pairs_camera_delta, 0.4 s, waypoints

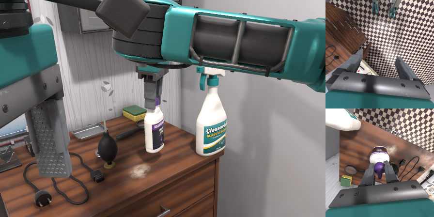R -26 -18 734, -5 92 38, -33 35 -88, 29. L -105 69 204, 4 93 36, -11 36 -93, 94. Camera 426, -4 -93 -36

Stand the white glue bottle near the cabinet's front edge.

R: position x=+13 y=+27 z=-7 rotation rx=-0.1 ry=+0.1 rz=-0.5 grip=-8 | L: position x=+0 y=+0 z=+0 rotation rx=+0.1 ry=+0.0 rz=+0.1
